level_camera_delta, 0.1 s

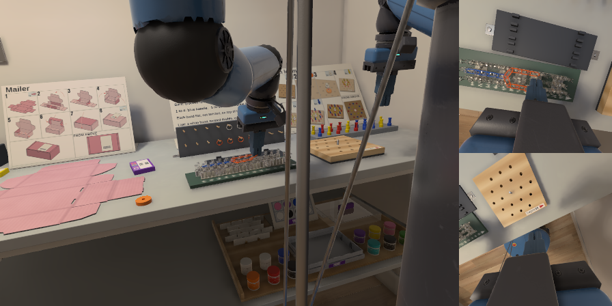R 374 87 648, 1 99 14, 100 0 -2, 2. L 54 190 650, -10 94 31, 96 0 29, 1. Base. Camera 250, -2 28 96, 100 8 0

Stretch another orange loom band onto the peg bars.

R500500501500500500504 L502501503492500497504 B500500500
